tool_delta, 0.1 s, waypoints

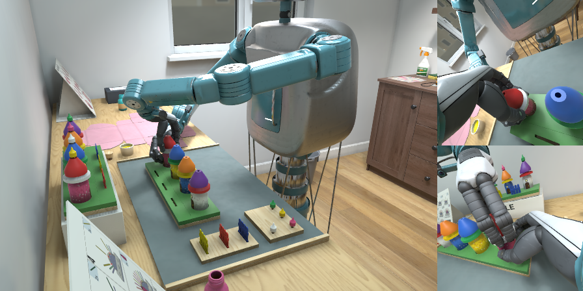R -171 460 1043, 35 50 -80, -92 -1 -40, 37, tips 16 21 124, 22 72 125, 5 73 125. L -168 412 1042, 3 100 5, -44 6 -90, 59, tips 16 -9 124, 21 -83 125, 4 -82 125. Base. Camera 520, 0 37 93, 100 1 0

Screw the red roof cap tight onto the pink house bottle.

R495500503500499500486t500532490i499480494m499489497 L500501500499498470501t499500500i500500501m500499500 B500500500
